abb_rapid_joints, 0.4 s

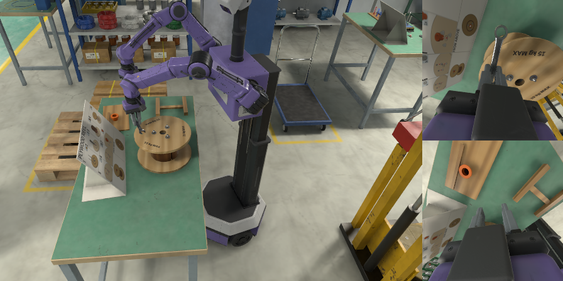R joints 148 12 1 96 3 -62 78, 529 -300 1077, 0 0 -100, -85 -53 0, 40. L joints 132 -13 27 70 7 -73 -29, 558 2 1069, 0 0 -100, -99 -13 0, 13. Torso joints 827. Base. Camera 676 1214 1981, -29 -70 -66, -93 36 3
T_ROB_R: MoveAbsJ [147.7,12.3,1.3,95.5,2.6,-61.6,78.0], vmax, fine, tool0;
T_ROB_R: g_MoveTo 40.3;
T_ROB_L: MoveAbsJ [131.6,-12.9,26.8,70.1,7.0,-72.7,-29.0], vmax, fine, tool0;
T_ROB_L: g_MoveTo 13.0;
Set_torso [827.5];
Set_base [0.0,0.0,0.0];

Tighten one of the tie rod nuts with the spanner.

T_ROB_R: MoveAbsJ [147.7,12.3,1.4,95.4,2.6,-61.8,78.0], vmax, fine, tool0;
T_ROB_L: MoveAbsJ [132.4,-14.2,35.7,75.4,-0.9,-69.5,-17.6], vmax, fine, tool0;
T_ROB_L: g_MoveTo 0.3;
Set_torso [826.5];
